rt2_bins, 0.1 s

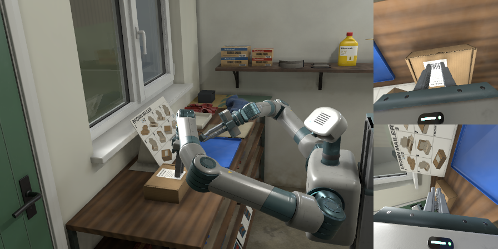R 606 -177 162, 80 42 -42, -47 1 -88, 7. L 666 20 78, 18 0 -98, 0 100 0, 32. Base. Camera 144 1352 821, 31 -88 -34, -95 -31 -6

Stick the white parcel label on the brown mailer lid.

0 128 128 128 128 128 128 239 127 128 127 128 128 128 191 128 128 128
